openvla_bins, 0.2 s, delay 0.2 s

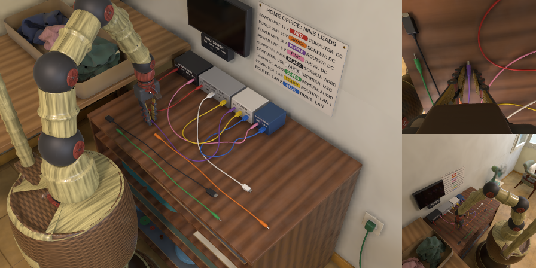R -206 -68 1959, 2 71 70, 77 -46 44, 21. Base. Camera 2063, -2 -70 -71

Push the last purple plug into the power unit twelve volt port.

128 128 128 128 128 128 22 128 128 128
